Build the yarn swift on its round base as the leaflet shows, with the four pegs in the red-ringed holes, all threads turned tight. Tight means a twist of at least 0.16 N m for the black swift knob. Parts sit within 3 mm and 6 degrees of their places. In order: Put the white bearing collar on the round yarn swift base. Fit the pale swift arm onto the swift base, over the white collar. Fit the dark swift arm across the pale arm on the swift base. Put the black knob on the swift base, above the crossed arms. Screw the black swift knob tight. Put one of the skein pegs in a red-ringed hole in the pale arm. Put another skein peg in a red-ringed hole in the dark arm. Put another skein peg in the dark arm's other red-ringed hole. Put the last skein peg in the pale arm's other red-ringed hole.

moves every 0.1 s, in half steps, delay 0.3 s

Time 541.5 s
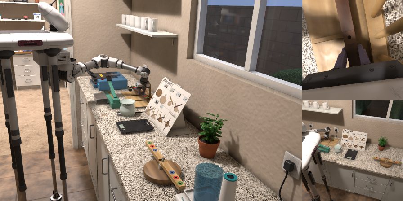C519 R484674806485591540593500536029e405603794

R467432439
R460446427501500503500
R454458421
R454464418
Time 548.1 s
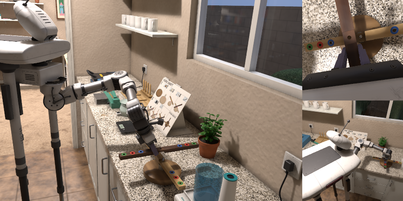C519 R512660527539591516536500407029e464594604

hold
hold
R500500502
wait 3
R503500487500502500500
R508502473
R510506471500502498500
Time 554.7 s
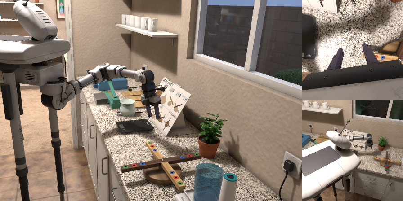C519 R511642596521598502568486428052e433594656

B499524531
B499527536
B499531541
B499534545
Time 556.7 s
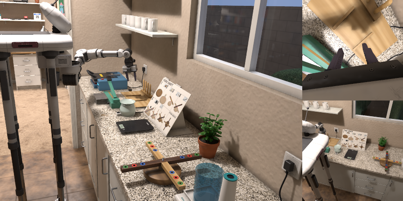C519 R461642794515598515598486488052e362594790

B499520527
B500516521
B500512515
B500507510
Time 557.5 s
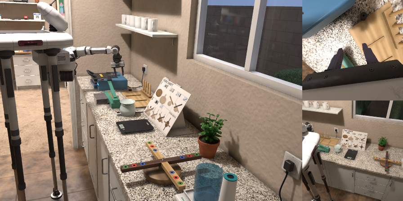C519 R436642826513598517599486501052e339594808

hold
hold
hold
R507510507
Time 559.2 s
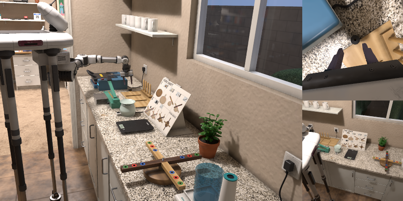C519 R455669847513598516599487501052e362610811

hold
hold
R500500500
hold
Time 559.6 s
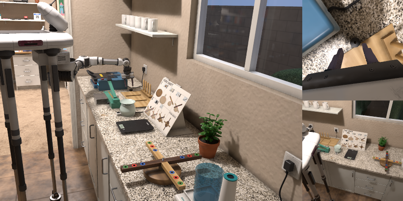C519 R456672848513598516599487501052e363611811

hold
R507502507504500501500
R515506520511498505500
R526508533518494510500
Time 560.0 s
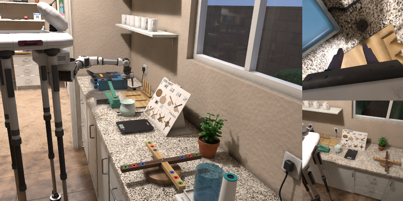C519 R456672848513598516599487501052e363611811

R533510543522492513500
R535512547527492514500
R534514546525492513500
R525522534520494509500
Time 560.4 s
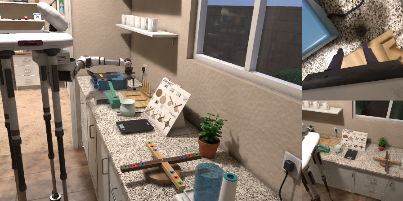C519 R460674854507596526600491503052e373610810

R515534520513496506500
R506536509
R502530504
R500518500
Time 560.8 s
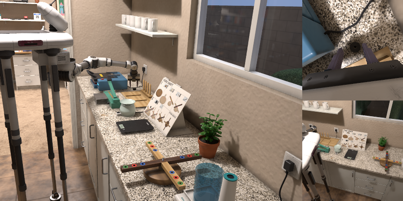C519 R467678862498591541600500507052e385612806

hold
hold
R500500500500500500460
R500500500500500500460
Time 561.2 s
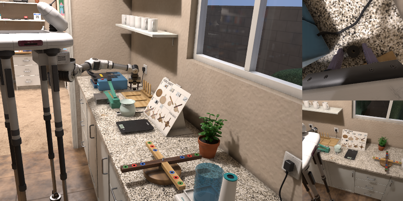C519 R467684863497591542600500508052e386615806

R500500500500500500460
hold
R500500500500500500462
hold
hold
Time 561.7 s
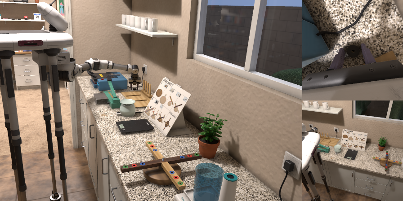C519 R467684863497591542600500508032e386615806

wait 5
R503500500
hold
hold
hold
R498484499
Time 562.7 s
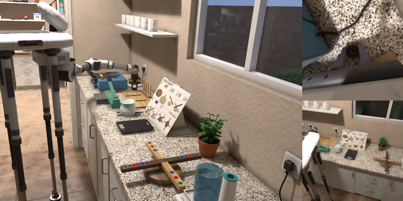C519 R467684863497591542600500508031e386615806

R500464497
R500436486500506500500
R503420471500512500500
R506420450500522500500
R508434430499530502500
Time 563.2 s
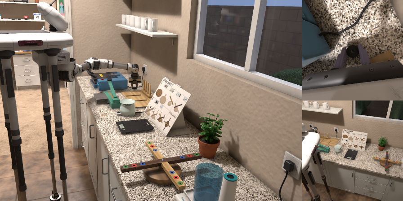C519 R467678862497591542600500507031e385610806

R509454418499534502500
R510470412500536500500
R512482410500536500500
R509486411499536502500
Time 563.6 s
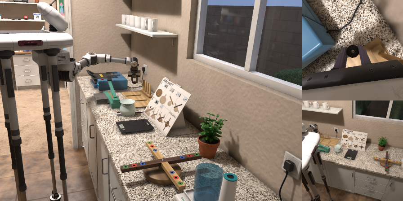C519 R469662850505590542599500489031e377601807

R509486411499538502500
R509486411497538500500
R512486410497538500500
R512486410500536500500
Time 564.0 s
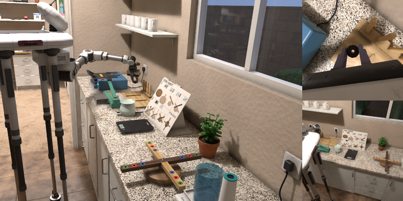C519 R471658830516590540593501462031e371596808

R510486409500536500500
R510486409500538500500
R509486411497538500500
R509484411497536500500
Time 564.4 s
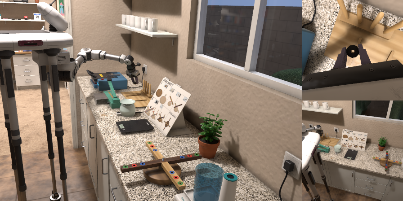C519 R473654811526590534578500438031e369594808

R509486411500536500500
R508486413500534500500
R505488433500528500500
R505492455500520500500
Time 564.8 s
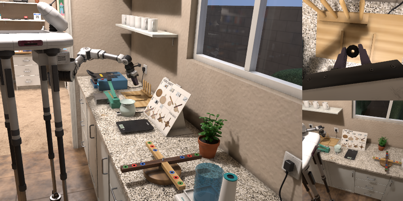C519 R475651791534591525558500419031e371593807

R502498477
R501500491
hold
hold
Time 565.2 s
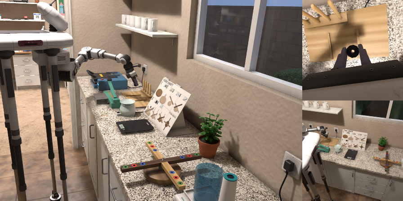C519 R476649778538590518542501409031e373592807

R499500502
hold
R499500502
R499500502
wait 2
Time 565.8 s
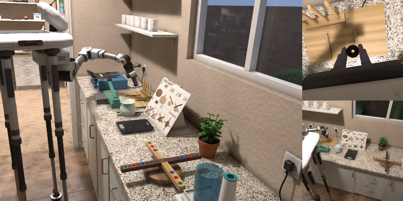C519 R476649778538591518542500409031e373592807

hold
B500498497
B500494492
B500489486
B500484481
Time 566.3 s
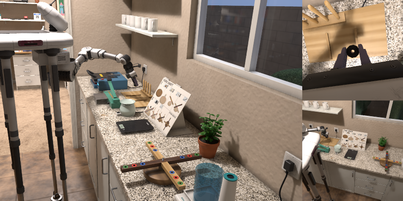C519 R476649777538591518542500409031e373592806

B500480475
B499477470
B499474465
B499470461
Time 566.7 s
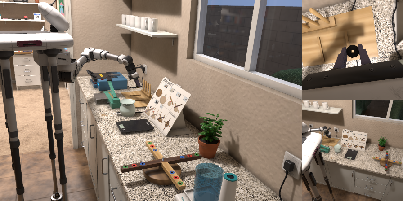C519 R485649762539591516537500407031e383592797

B499466457
B499464454
B499462450
B498460448
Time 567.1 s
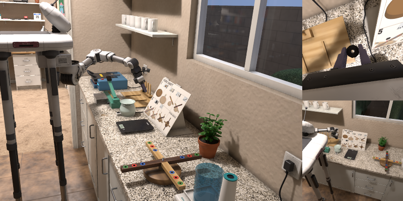C519 R499649730541591511526500403031e402592776

B498458446
B498457445
B498457443
B498457443
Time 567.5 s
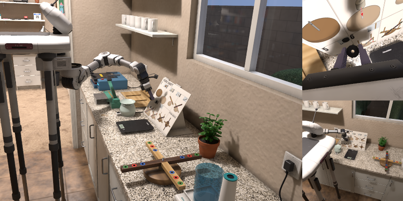C519 R512649684542591505510500401031e423592744

B498457444
B498457445
B498458447
B498460449
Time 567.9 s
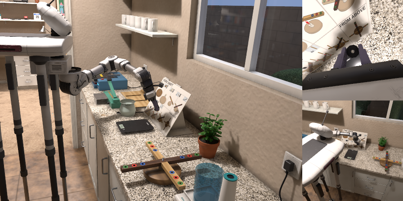C519 R517649632542591498493501400031e441592707

B499463451
B499466454
B499468458
B499471463
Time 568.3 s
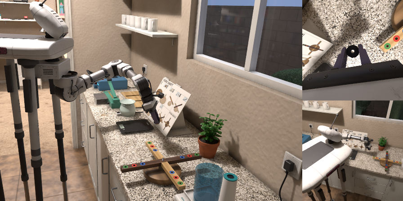C519 R515649584541591491477501403031e451592670

B499474467
B499478472
B500482477
B500487482
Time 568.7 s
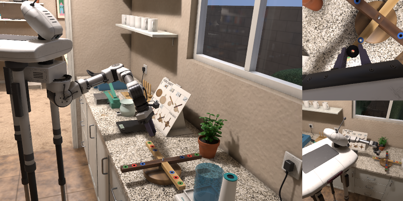C519 R508649549540591486466501406031e454592642

B500491488
B500495494
hold
hold
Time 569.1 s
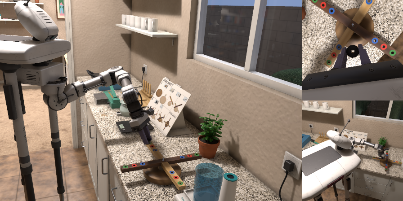C519 R503649532539591484461501408031e455592628

hold
hold
hold
R509504496
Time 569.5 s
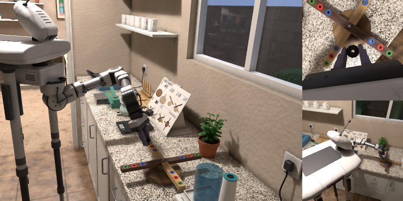C519 R503649531539591484461500408031e455592627

R521510491
R536518486
R547522481
R548524479
R541526482
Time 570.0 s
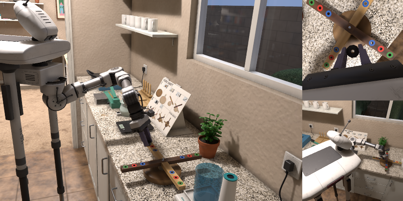C519 R506650530539591484461500408031e457594625

R530524489
R517520494
R507512496
hold
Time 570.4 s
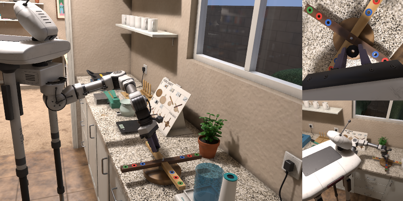C519 R515656526539591484461501408031e460598619

hold
hold
R513498495
R524500490
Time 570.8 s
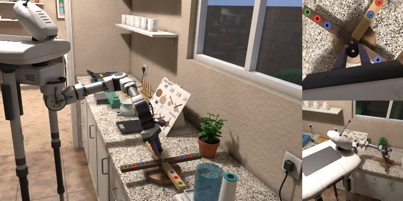C519 R517658525539591484461500408031e461599619

R524502490
R519502494
R511502495
R508504498
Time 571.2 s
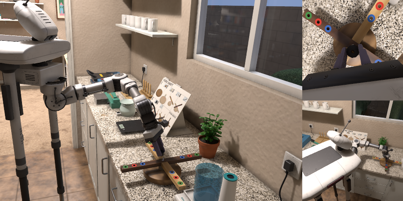C519 R521658524539591484461500408031e462600616

R504506499
R502510500
R500518500
R500522500
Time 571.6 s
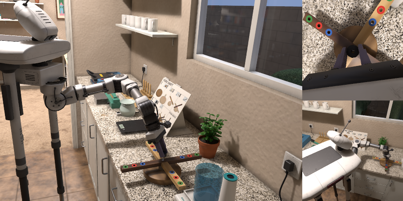C519 R522659523539591484461501408031e463600615

R500516500
hold
hold
R500502500500500500512
